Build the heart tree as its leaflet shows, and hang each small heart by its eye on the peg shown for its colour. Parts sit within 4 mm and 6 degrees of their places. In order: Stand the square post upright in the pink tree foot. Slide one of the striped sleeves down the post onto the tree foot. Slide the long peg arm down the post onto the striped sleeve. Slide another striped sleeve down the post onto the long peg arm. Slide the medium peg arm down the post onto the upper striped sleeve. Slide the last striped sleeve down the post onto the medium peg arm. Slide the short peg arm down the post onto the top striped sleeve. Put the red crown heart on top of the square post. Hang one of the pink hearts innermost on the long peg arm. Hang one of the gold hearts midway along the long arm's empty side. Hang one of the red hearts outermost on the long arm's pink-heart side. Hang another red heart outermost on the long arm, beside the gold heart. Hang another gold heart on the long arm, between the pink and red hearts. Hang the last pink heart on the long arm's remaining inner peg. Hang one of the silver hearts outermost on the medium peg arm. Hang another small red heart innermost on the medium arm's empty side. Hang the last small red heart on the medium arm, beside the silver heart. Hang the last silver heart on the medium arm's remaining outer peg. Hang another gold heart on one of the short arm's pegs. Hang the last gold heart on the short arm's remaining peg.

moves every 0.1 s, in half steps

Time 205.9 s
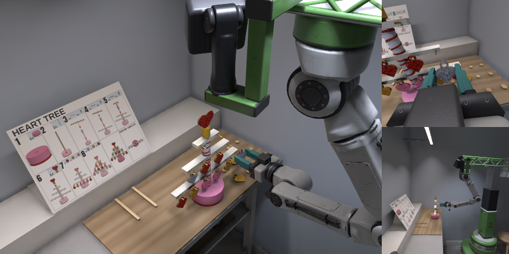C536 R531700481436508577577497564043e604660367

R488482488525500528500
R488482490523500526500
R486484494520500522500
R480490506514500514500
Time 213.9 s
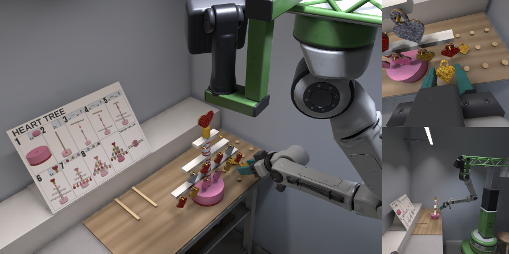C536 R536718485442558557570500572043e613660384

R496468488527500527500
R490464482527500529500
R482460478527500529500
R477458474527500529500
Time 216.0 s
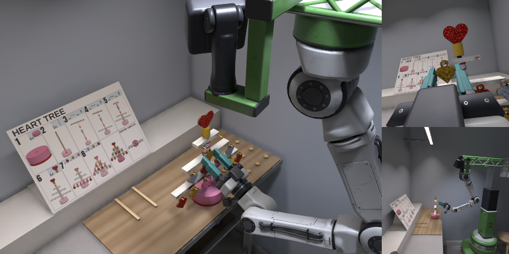C536 R502678457435458563569500572043e598665370

R494498506
R488498514500502500500
R484500516
R484500514
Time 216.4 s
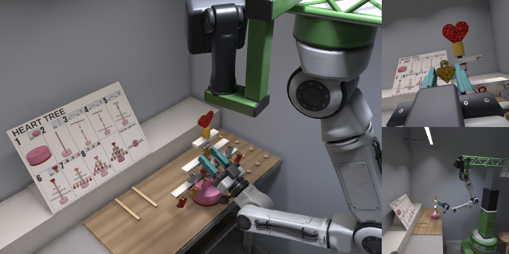C536 R500678460435458563570500572043e595667371

R488500510
R494500508
R498502504
R498504502
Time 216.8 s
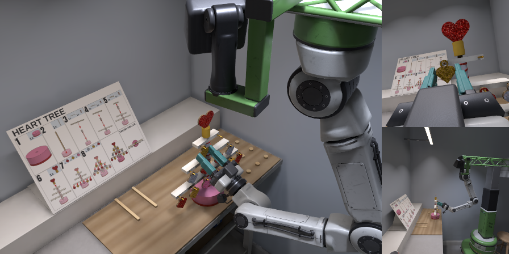C536 R498678461435458563570500572043e594668373

hold
hold
hold
R500500500500500500510
R500500500500500500506
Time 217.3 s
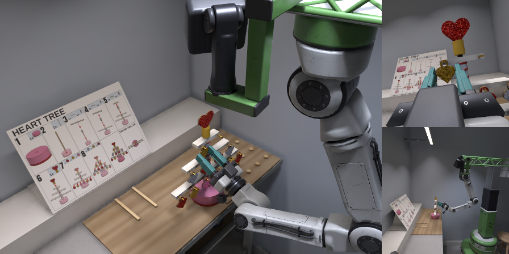C536 R498679461435458563570500572043e594668373

hold
hold
hold
hold
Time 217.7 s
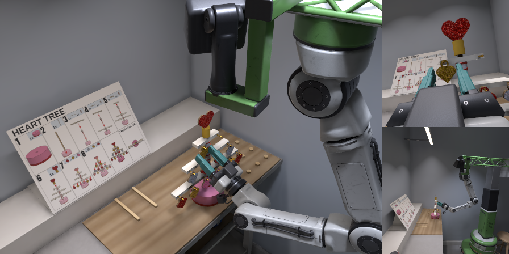C536 R498679461435458563570500572049e593668373

R512500490
R530500475
R546504479494500494500
R556512503484498482500
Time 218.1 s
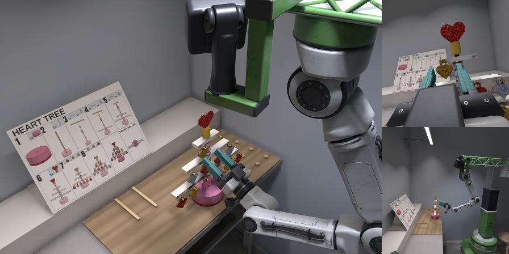C536 R505680458434462565570500572049e598665369

R559516527476498476500
R555520539473498475500
R551522543473498473500
R551520545473498473500
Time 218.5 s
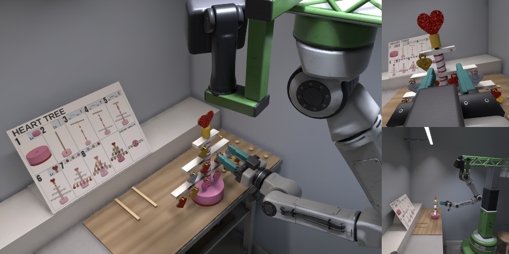C536 R517684466428489568568501573049e608658366

R549520543471498473500
R547520543471498473500
R543520543473498473500
R539520543473498473500
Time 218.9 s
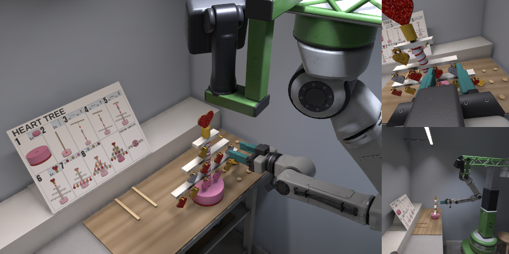C536 R527688476427518566567503574049e615653369

R535518541473500473500
R533516539473500473500e519498542
R529518539471498471500e519500554
R525518542471498471500e519500570
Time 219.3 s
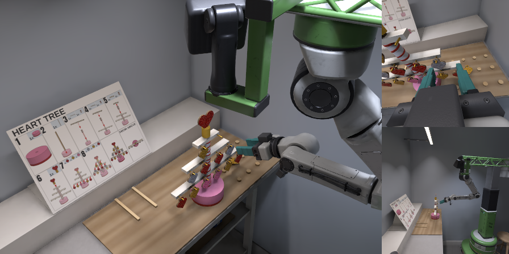C536 R533692483432542560567504574049e621652379

R521518544473498473500
R519520544473498473500
R517524546471498473500
R513524548471500473500
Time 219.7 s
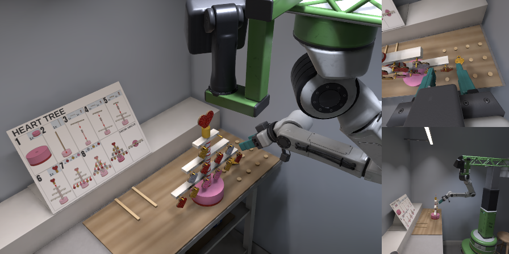C536 R538697494443569545567507574049e625651399

R511526550473500471500
R509528552473498471500
R505528554473498473500
R501530552473498473500
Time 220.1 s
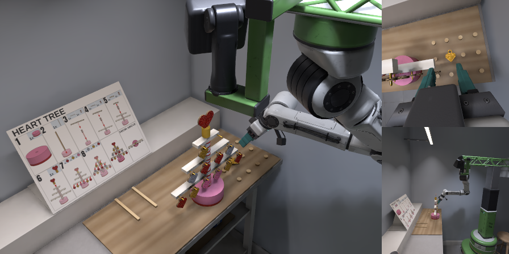C536 R539702504457585531567508573049e623649423

R497532546473498473500
R493534540473498473500e448490599
R489536532473498473500e434500585
R482540524473498473500
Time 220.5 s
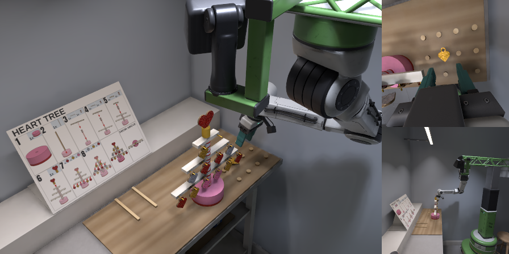C536 R537711513477597509568510573049e612646445

R476544518473498473500
R472544515473498473500
R472546511475498472500
R474548507477498474500
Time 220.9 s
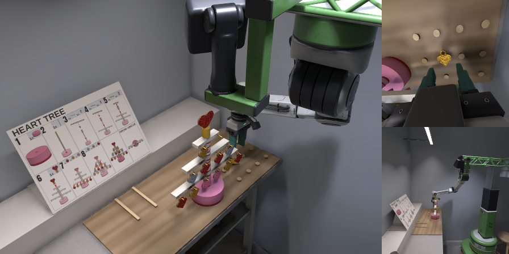C536 R532721516497599489569510572049e595643463

R482548502484500482500
R492544498492500492500
R498532496
hold
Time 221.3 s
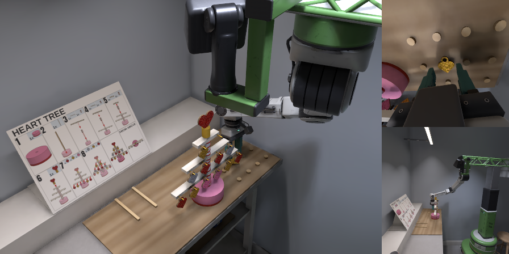C536 R530730516502598482569511571049e584643467

R502502500
hold
hold
R502516498
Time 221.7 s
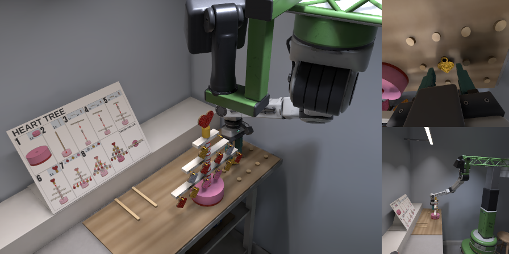C536 R530730516502598483569511571049e585644467

R502532494
R500536492
R502528494502500498500
R500516498
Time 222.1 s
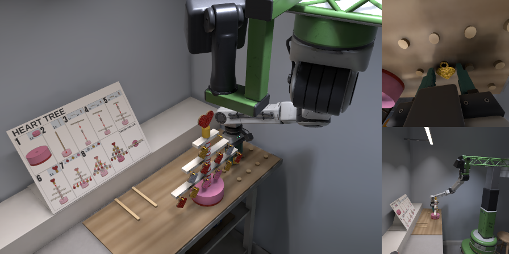C536 R530737515503599483569510571049e582646466

R500506500500500500500
hold
R500498500500500500489
hold
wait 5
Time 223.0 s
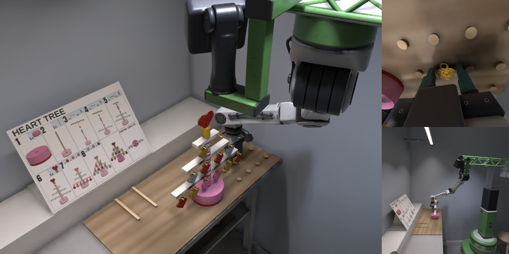C536 R530737515503599483569510571049e582646466

hold
hold
hold
R502496500
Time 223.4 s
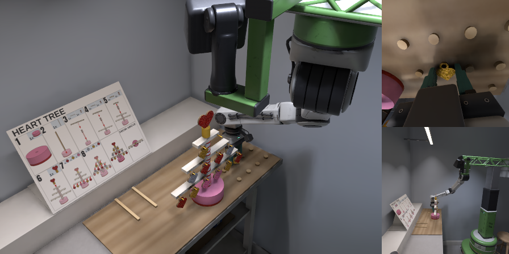C536 R530737515503599483569510571043e582646466

R502476500502500502494
R504452498504500504500
R514432496510500512500
R524424492516500520500
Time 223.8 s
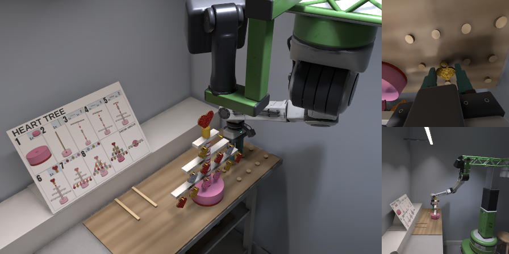C536 R531728514499599487569510572043e590645464

R532426489523500526500
R532434487525500528500
R526438477525500528500
R519436466527500527500
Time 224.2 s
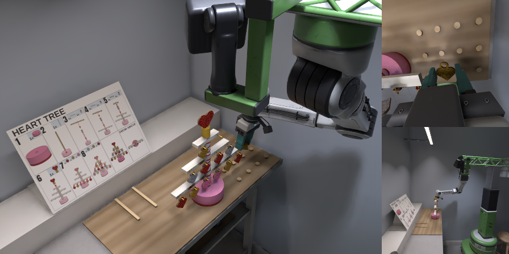C536 R538713511480598506567509574043e610646448

R507434450527500529500
R497434438525498530500
R491438434525498530500
R485444434527500529500e532516385
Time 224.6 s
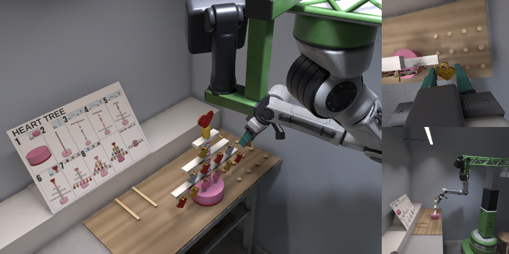C536 R538699499460589524565508576043e621650424

R479454438527500527500
R477464446527500527500
R475472454525500530500
R473476461525498530500
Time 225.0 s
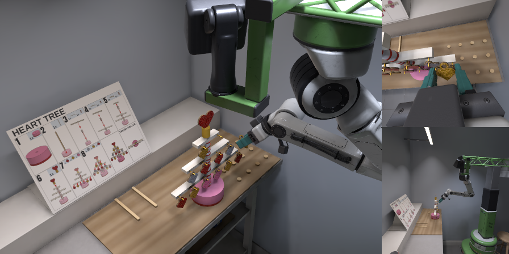C536 R533691487444572541564506577043e623653400

R473478463527498529500
R475480462527500527500
R475478460527500527500
R473478461527500529500
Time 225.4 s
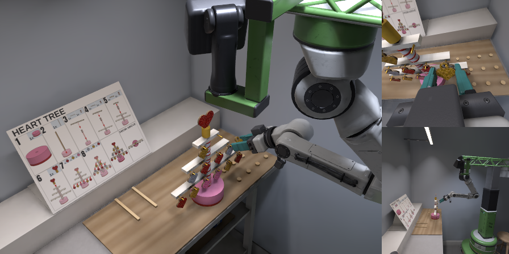C536 R527686479431550553563503578043e620653381

R473476461527500529500
R471474463527500527500
R473474467525498526500
R473478473520498524500
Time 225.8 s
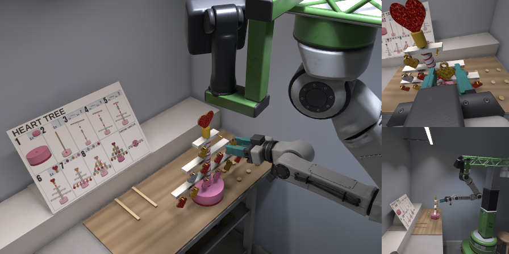C536 R522681472425527560562500578043e617652370

R472486493512500516500
R472494511506500508500
R480496512
hold
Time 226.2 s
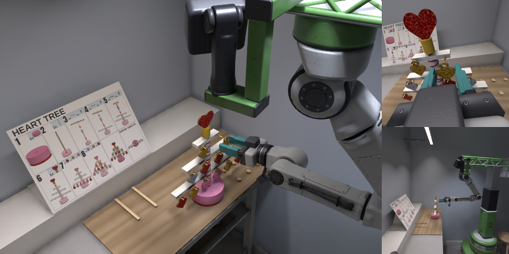C536 R516678472422514561562500579043e614655371

hold
hold
R494500506
R486498514
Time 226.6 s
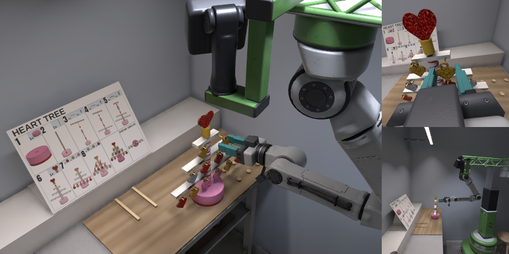C536 R516678472422514561562500579043e613656371

R482500518
R482500516
R486500512
R492500508
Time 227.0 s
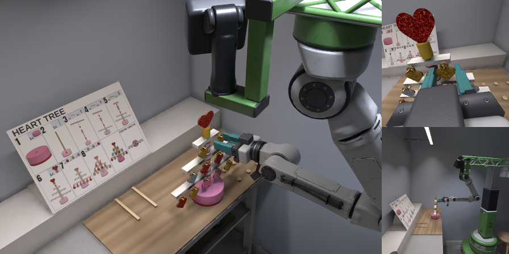C536 R512678476422514561562500579043e610659374

R498502504
hold
R500502500
hold
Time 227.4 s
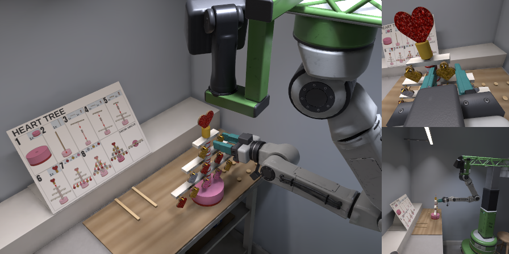C536 R512679476422514561562500579043e609660374

hold
hold
R500500500500498500510
R500500500500498500506
hold
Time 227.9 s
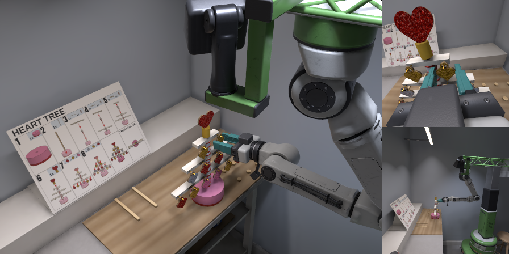C536 R512679476422514561561500579043e610660375

hold
hold
hold
R508498494
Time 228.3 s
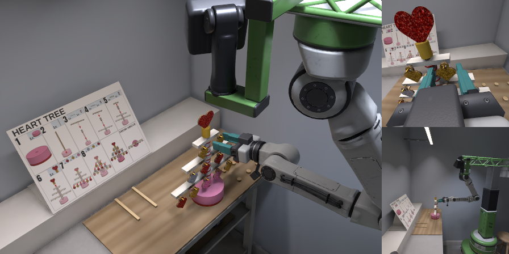C536 R512679476422514561561500579049e610660375

R520498484
R535500467
R549500453
R545498459
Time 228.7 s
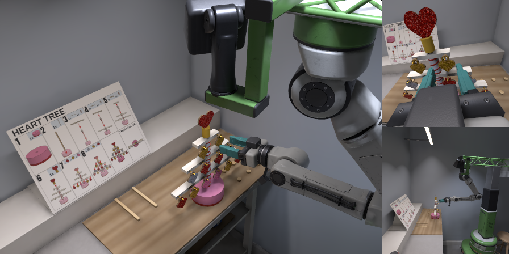C536 R517679471422514561561500579049e617652370

R524500480
hold
hold
R500498500
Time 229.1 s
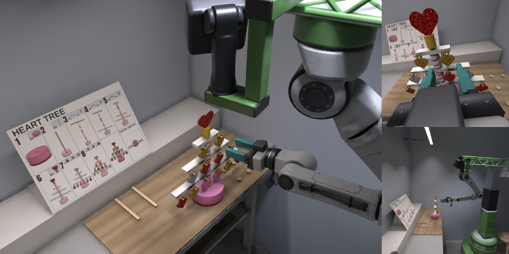C536 R521679467422514561561500579049e620649368

Re490508496
hold
hold
Re484508492
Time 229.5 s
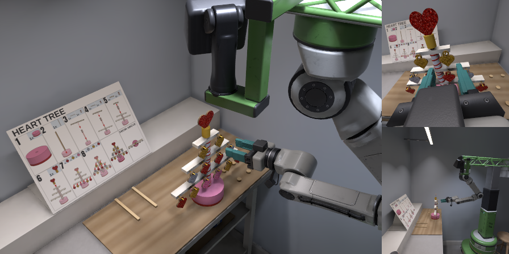C536 R521679467422514561561500579049e618650368

hold
R500502500500500500500e484510488
Re482512486
Re480512486
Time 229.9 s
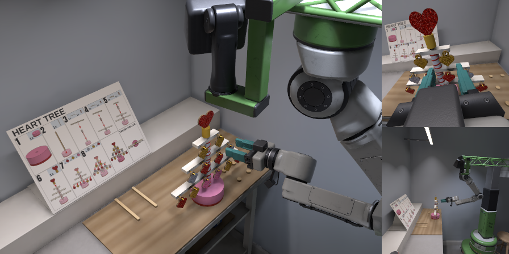C536 R521679467422514561562500579049e615652365

Re478510484
R502498498500500500540e474510479
R518498482500500500540e475496458
R535500465500500500540
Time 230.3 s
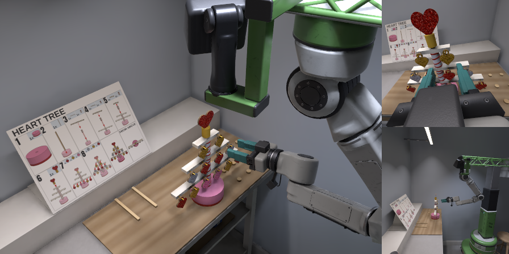C536 R524679464422515561562500579055e610653360

R537500465500500502540
R528498475500500502535
R514498488
hold
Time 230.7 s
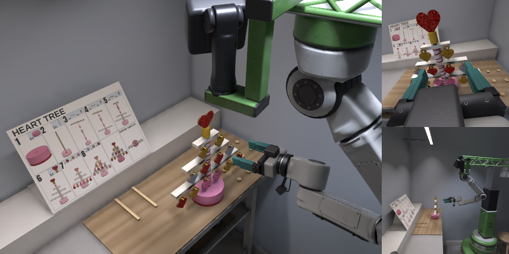C536 R529679460422514561562500579091e608648351

hold
hold
hold
hold
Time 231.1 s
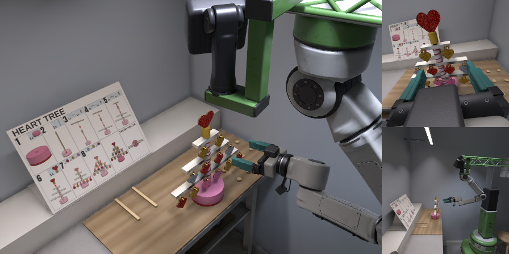C536 R529679460422514561562500579094e608648352

hold
R500500500
hold
hold
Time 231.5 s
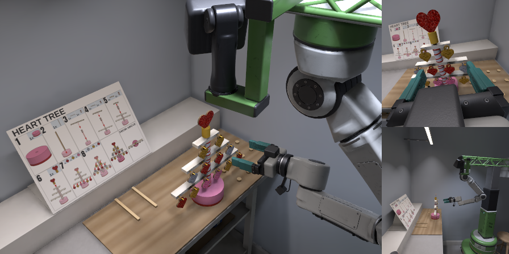C536 R529679460422514561562500579094e608648352

done
